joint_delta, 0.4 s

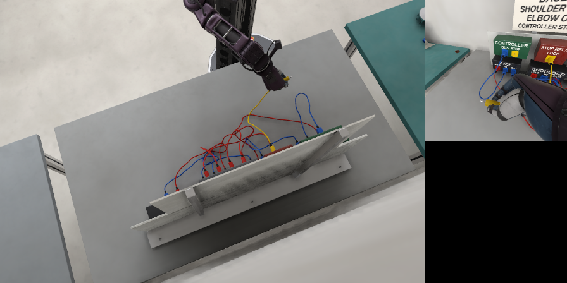R joints -49 41 51 112 80 -58 34, 281 -432 1028, 24 60 -76, 75 -61 -25, 1, tips 13 31 104, 13 51 105, 6 38 53, -8 34 48, -18 34 44. Torso joints 825. Base. Camera 338 -1033 2058, -16 26 -95, 88 48 -2

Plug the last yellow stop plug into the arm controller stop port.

R528520530553369422835499t504524489i505476488m500500499r500500500l500501499 T499 B500500500
